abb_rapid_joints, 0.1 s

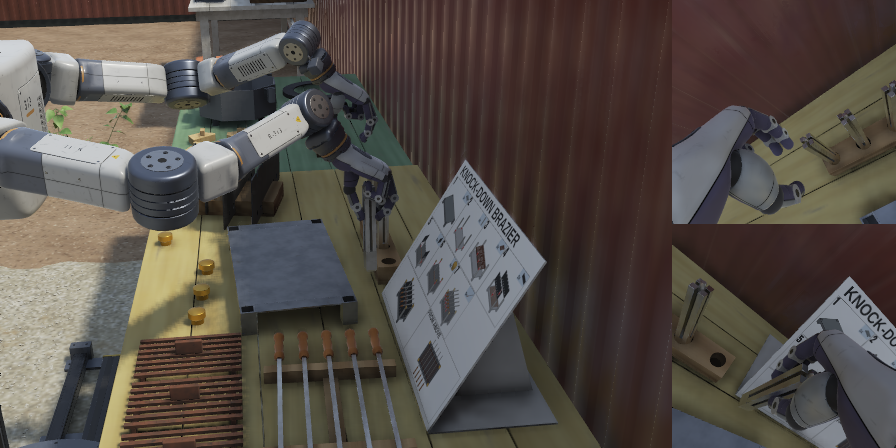R joints 81 26 -77 76 49 -73 50, 718 -119 174, 3 -4 -100, 100 2 3, 15, tips 15 32 124, 23 61 126, 7 62 125, -10 41 57, -22 41 52. L joints 76 26 -55 72 46 -83 36, 726 181 229, -1 0 -100, -100 -3 1, 39, tips 15 -19 124, 24 -73 126, 6 -74 125, -10 -40 66, -21 -39 60. Torso joints 654. Base. Camera 501 -1454 732, 11 91 -39, 99 -12 -2
T_ROB_R: MoveAbsJ [81.1,25.5,-76.7,75.8,49.3,-72.5,49.8], vmax, fine, tool0;
T_ROB_R: g_MoveTo 14.7;
T_ROB_R: Set_thumb [14.7,31.7,124.1];
T_ROB_R: Set_index [23.5,60.6,125.7];
T_ROB_R: Set_middle [6.8,62.2,124.7];
T_ROB_R: Set_ring [-9.7,40.9,57.1];
T_ROB_R: Set_little [-21.6,40.9,52.0];
T_ROB_L: MoveAbsJ [76.3,26.4,-55.3,72.2,45.9,-83.4,36.2], vmax, fine, tool0;
T_ROB_L: g_MoveTo 38.8;
T_ROB_L: Set_thumb [15.2,-19.5,124.4];
T_ROB_L: Set_index [23.8,-72.8,125.7];
T_ROB_L: Set_middle [5.8,-73.8,125.4];
T_ROB_L: Set_ring [-10.2,-39.9,66.4];
T_ROB_L: Set_little [-21.4,-39.0,60.0];
Set_torso [654.1];
Set_base [0.0,0.0,0.0];

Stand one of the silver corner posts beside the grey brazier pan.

T_ROB_R: MoveAbsJ [80.7,35.1,-76.8,87.2,50.4,-72.9,50.0], vmax, fine, tool0;
T_ROB_R: g_MoveTo 0.2;
T_ROB_R: Set_thumb [16.9,49.6,118.1];
T_ROB_R: Set_index [21.9,50.1,121.7];
T_ROB_R: Set_middle [6.2,53.5,120.9];
T_ROB_R: Set_ring [-9.8,40.9,56.8];
T_ROB_R: Set_little [-21.2,40.7,52.1];
T_ROB_L: MoveAbsJ [77.9,20.6,-56.4,60.7,44.2,-78.1,33.2], vmax, fine, tool0;
T_ROB_L: g_MoveTo 21.5;
T_ROB_L: Set_thumb [16.2,-36.5,121.4];
T_ROB_L: Set_index [22.8,-63.8,123.7];
T_ROB_L: Set_middle [5.8,-64.8,123.4];
T_ROB_L: Set_ring [-10.2,-39.9,63.4];
T_ROB_L: Set_little [-21.4,-39.0,58.0];
Set_torso [651.3];
Set_base [0.0,-0.2,0.0];
